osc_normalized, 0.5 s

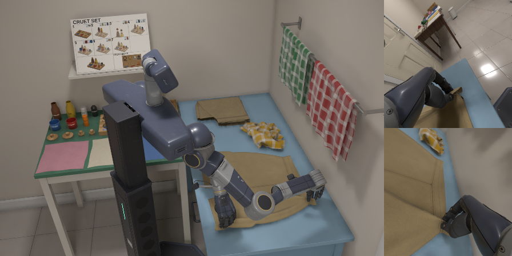R 573 -379 811, 0 0 -100, 82 57 0, 1, tips 17 32 125, 21 48 125, 5 49 126, -12 47 122, -28 49 109. L 144 -278 823, -1 -2 -100, 33 94 -2, 0, tips 13 -36 125, 20 -50 125, 7 -50 126, -13 -48 122, -28 -49 109. Base. Camera -565 -1181 2117, 45 69 -57, 82 -57 -4

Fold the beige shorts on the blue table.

[0.054, 0.109, 0.174, -0.023, -0.012, 0.014, 1.00, 0.000, 0.000, 0.000, 0.000, 0.000, 0.000, 0.000, 0.000, 0.000, 0.000, 0.000, 0.000, 0.000, 0.000, 0.000, 0.103, 0.210, 0.302, -0.055, 0.013, 0.035, 1.00, 0.000, 0.000, 0.000, 0.000, 0.000, 0.000, 0.000, 0.000, 0.000, 0.000, 0.000, 0.000, 0.000, 0.000, 0.000, 0.000, 0.000, 0.000]
